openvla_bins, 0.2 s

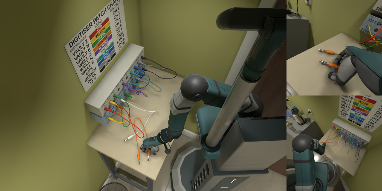R 30 328 1182, -7 80 59, -95 -23 20, 3, tips 18 34 106, 18 58 108, 6 45 63. Base. Camera 2004, -4 -57 -82

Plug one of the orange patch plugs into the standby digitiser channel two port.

125 128 127 96 135 164 1 128 127 128 128 129 129 128 128 128 128 128 128
